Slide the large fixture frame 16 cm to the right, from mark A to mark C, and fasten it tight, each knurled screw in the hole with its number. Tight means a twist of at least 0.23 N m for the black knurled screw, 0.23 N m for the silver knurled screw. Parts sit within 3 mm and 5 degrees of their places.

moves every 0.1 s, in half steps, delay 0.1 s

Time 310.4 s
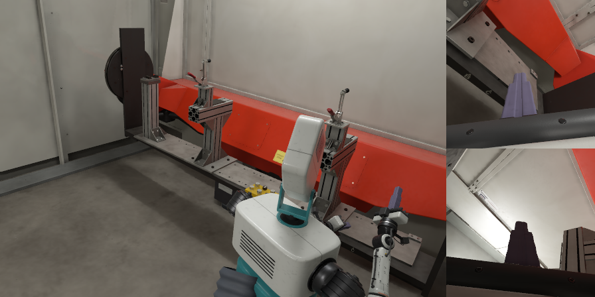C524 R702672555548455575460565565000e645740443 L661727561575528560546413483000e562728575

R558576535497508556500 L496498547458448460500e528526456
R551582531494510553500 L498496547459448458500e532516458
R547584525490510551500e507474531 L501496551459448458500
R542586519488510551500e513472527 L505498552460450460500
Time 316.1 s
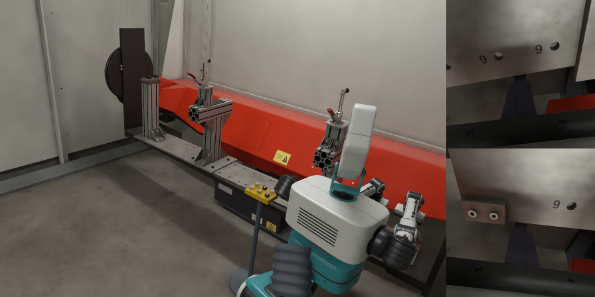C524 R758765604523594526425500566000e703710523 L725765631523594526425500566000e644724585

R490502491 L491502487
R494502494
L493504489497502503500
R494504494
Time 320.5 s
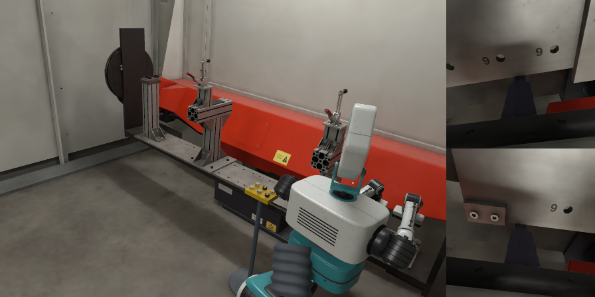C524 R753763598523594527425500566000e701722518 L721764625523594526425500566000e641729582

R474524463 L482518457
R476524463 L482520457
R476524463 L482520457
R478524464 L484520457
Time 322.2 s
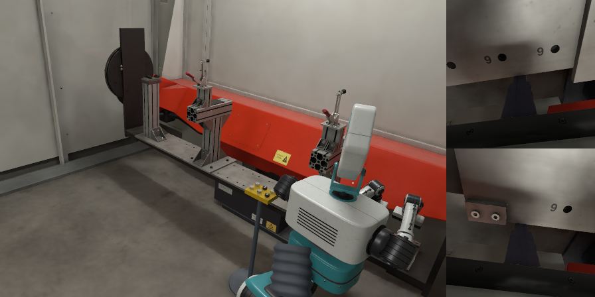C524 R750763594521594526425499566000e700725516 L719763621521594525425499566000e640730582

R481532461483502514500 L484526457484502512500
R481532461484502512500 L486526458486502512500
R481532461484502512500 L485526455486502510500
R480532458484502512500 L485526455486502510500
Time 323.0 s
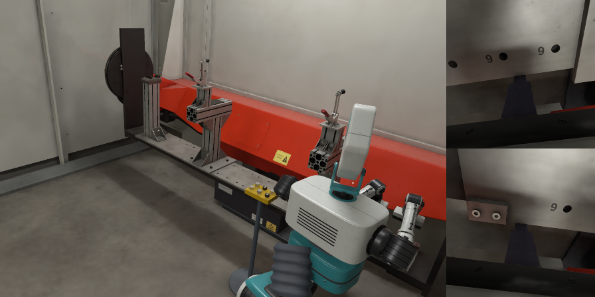C524 R749763591518596523425499566000e700725516 L718763619518596522425499566000e641729582

L486526458
R484534464484502510500
hold
hold
R486534464
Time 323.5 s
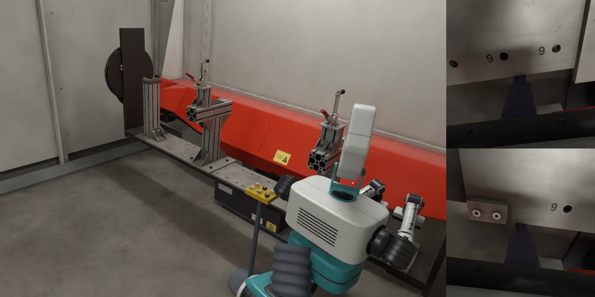C524 R748763591518596522425499566000e700725516 L718763618518596521425499566000e641730582

R484534464 L487526460
L487526460
R484534464 L487526460
R485534462 L485526460
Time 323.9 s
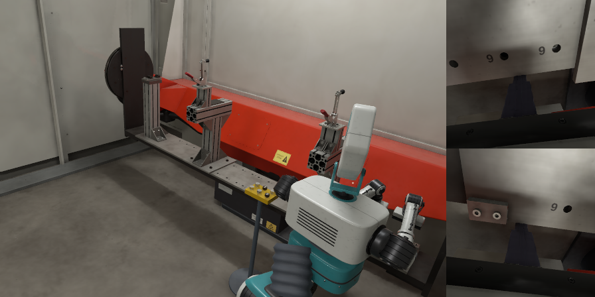C524 R748763590518596522425499566000e700726515 L717763618518596521425499566000e641730582

R485534462 L485526460
hold
R484534464 L487526460
hold
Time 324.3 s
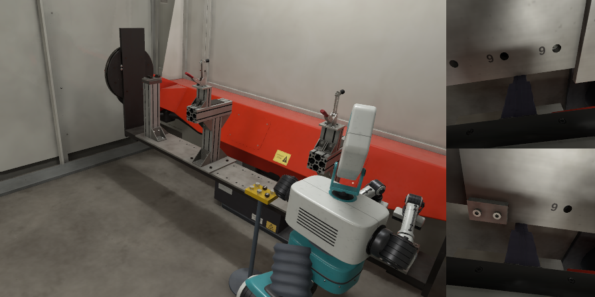C524 R748763590518596522425499566000e700726515 L717763617518596521425499566000e641730581

hold
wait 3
R493516483492500504500 L495514482494500505500
R499502497499500502500 L501502498500500500500
R503496503499500502500 L503496503
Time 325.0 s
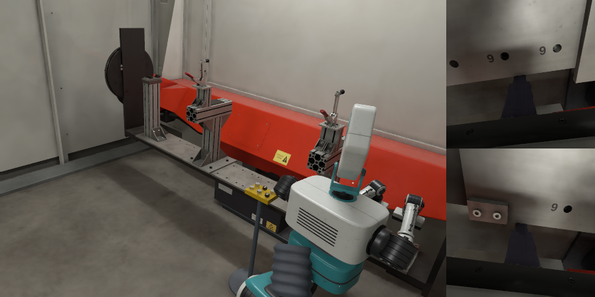C524 R748763590518596523425499566000e700727515 L717763617518596522425499566000e641730581

R506492506497500501500 L506490506
R506476508 L503476511
R505462504 L496464511
R506450495 L493450508
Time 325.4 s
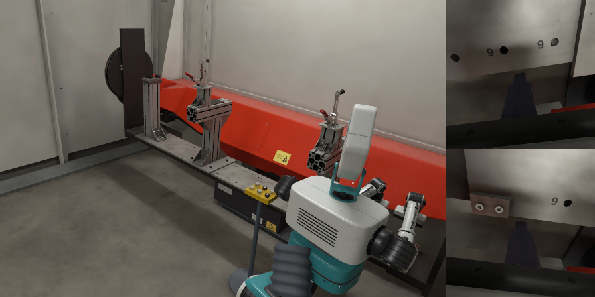C524 R749759591518596523425498566000e701724516 L718760619518596521425499567000e642728582

R507444492 L492444506
R507448490 L495448503
R503460490 L496460499
R502478494 L497478497
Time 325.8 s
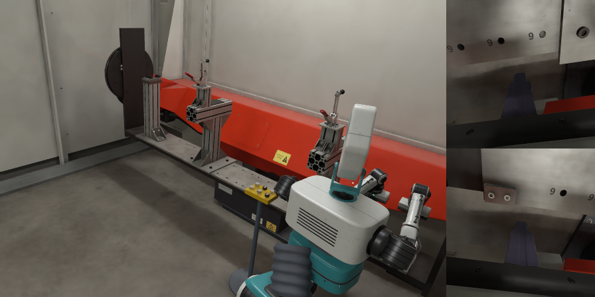C524 R750747589518596522425498566000e703719518 L716748620518596521425499566000e644724585

hold
hold
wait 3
R498502499
L498502499
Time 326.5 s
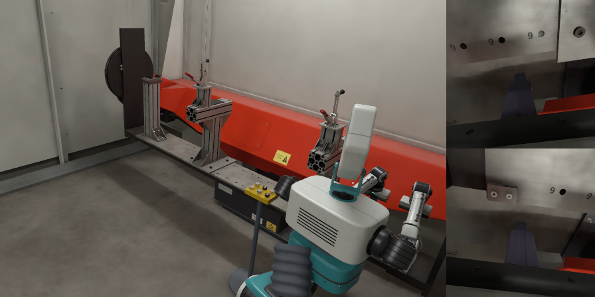C524 R750746589518596522425498566000e704718518 L716746620518596521425499566000e645723585

hold
hold
hold
B497500499
B490500498
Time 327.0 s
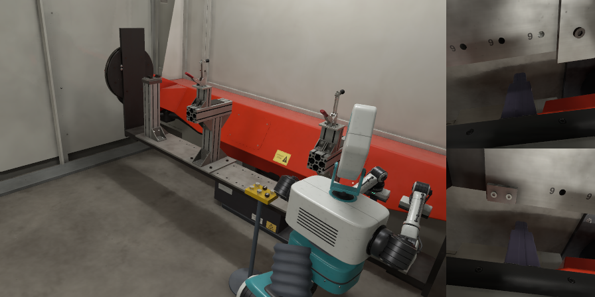C524 R750746589518596522425498566000e704718518 L716746619518596521425499566000e644723585

R500500500 B480500496
B470500494
B461500492
B454501491
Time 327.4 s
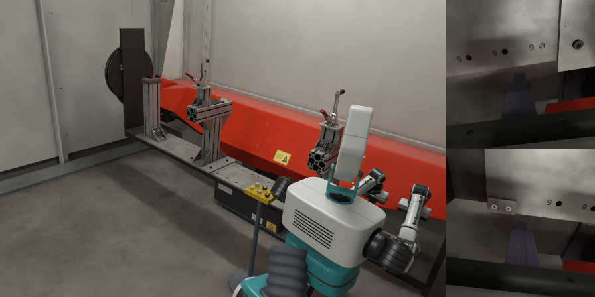C524 R745746582518596522426498567000e698718512 L711747613518596521426499567000e639723579

B447501489
B441501488
B437500487
B435500486
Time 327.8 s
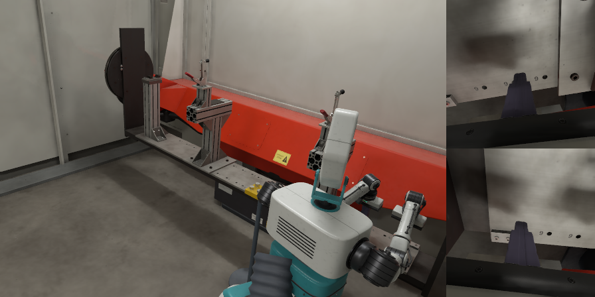C524 R729746563519596521428498569000e680718495 L696746596519596520428499570000e623723564

B434501486
B435501487
B438501487
B442501488
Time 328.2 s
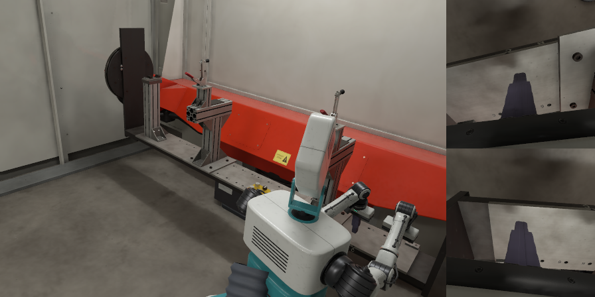C524 R708746540520596521431498572000e656718474 L677746574520596520431499573000e603723545

B446501489
B453500490
B461500492
B470500494
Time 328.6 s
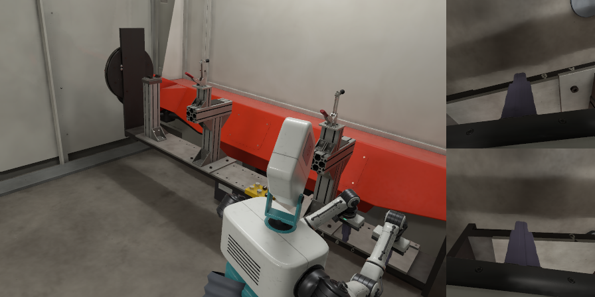C524 R690746521520596520434498575000e636718457 L660746556520596519434499575000e585723531

B479500495
B489500497
hold
hold
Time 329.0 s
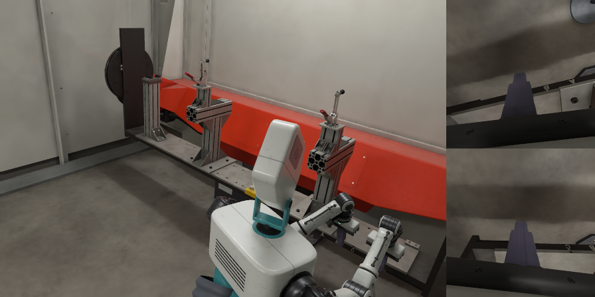C524 R683746514521596520435498576000e627718450 L653746549521596519435499576000e577723525

hold
hold
hold
L498500518507516498500
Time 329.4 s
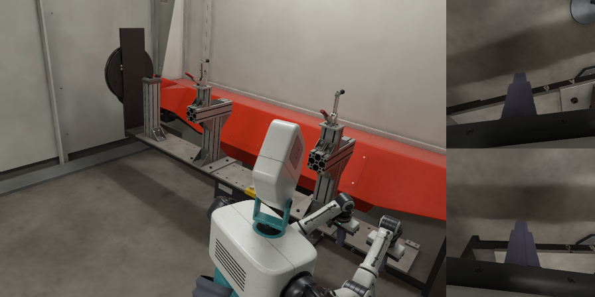C524 R683746514521596520435498576000e627718451 L653746549521596519435499576000e578723525

L497500537516534497500
L495496549524554497500
L495488551533570496500
L496476539537576497500
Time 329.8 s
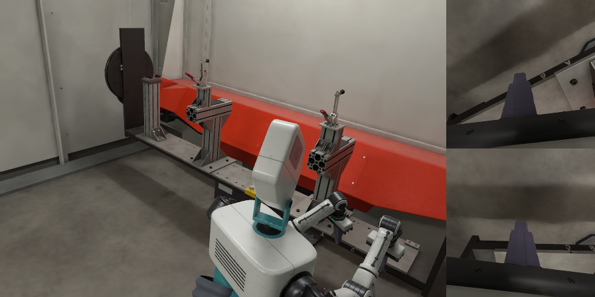C524 R683746514520596520435498576000e627718450 L652745558530592524462488592000e573727531

L501466517540576500500
L504456493541578502500
R502498501501498498500 L504450472542580507500
R513490504499494489500 L503446451543582511500
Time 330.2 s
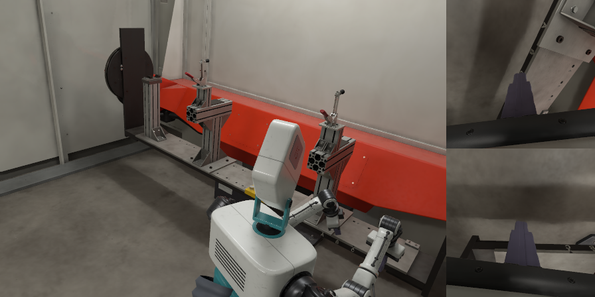C524 R683746514521596520435498576000e627718450 L652737559546584529520459589000e565730541

R527482508498486479500 L495450434545582516500
R539468516496476465500 L482458423545582522500
R545460522495468456500 L466470420546580529500
R542456528491462453500 L449482434546572535500e507442544
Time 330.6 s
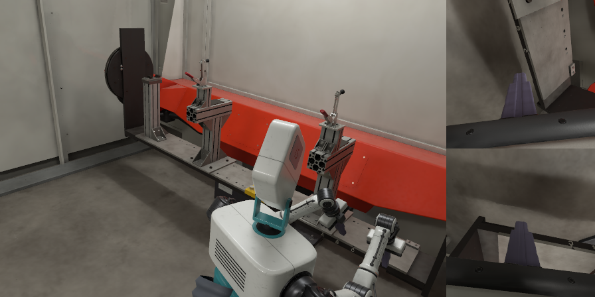C524 R690740517537590522426514566000e628718449 L650727544552581527571442541000e565724548

R536456532490460451500 L435492453544564541500e501402571
R527460534488458450500 L420502480540552546500e492372579
R518466537486456452500 L409506503537540549500e485362569
R511472539482454450500 L403504522533528548500e480370550
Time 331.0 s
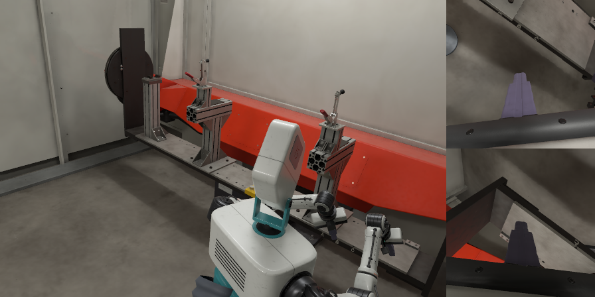C524 R697731524560574530421548538000e630720445 L634726536538586535592465485000e565705562

R503476539480452450500 L399498536527518548500e476380537
R492486539477450451500 L393492548521508546500e469388526
R486496540475450452500 L391484554517496541500e460396521
R481502536476450451500 L391476554512484535500e456404514
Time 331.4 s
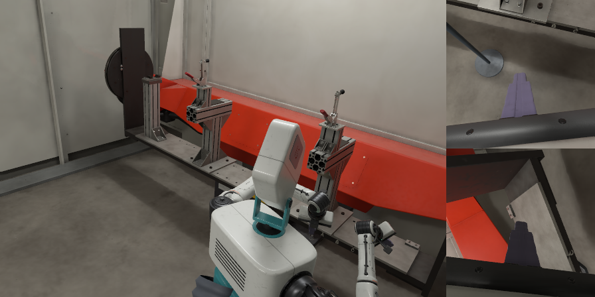C524 R696727533571555544439579499000e633723439 L611725544513586549595503470000e559678570

R473510532476448451500 L390472550509476532500e450414512
R469518526475448452500 L391466542505470525500e445422508
R467518519475450452500 L389462533501462517500e437430508
R465518512477450451500 L388462518495452511500e428444509
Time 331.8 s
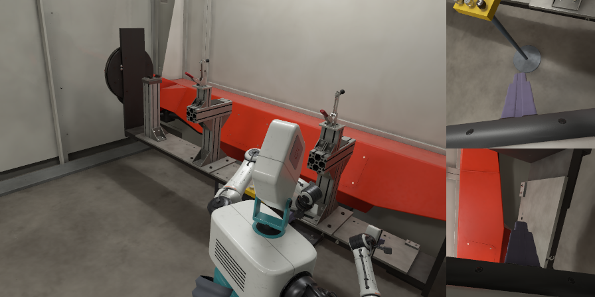C524 R690730539568539563480592465000e636726428 L586719554485583554596525488000e548659573

R464518508478450449500 L395464501491446501500e422454509
R464512501481452448500 L427476477485448489500e421456505
R464502495484454449500 L463490457478454476500e427460498
R466496489487454448500 L494498446474460469500e439480500
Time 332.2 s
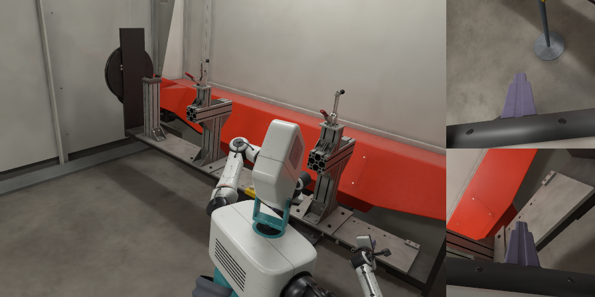C524 R682733540554526580532582453000e641725413 L567713552472589536595522521000e530648575

R467488486489456446500 L514502442473466466500e451502508
R467478479492458445500 L525500441472468468500e461512511
R468472475493458441500 L530494444472470468500e464514508
R467468471494460439500 L527492454477476474500
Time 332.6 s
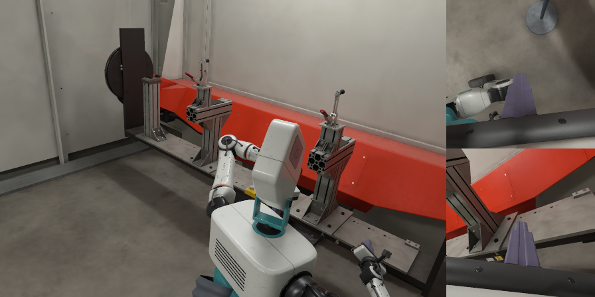C524 R675729536533514593576555465000e645718400 L570713539489599512590505543000e519646576

R468464467494462437500 L518492468483484482500
R468466461495462436500 L509494484490492491500
R470468455494462433500
R474472450490464432500
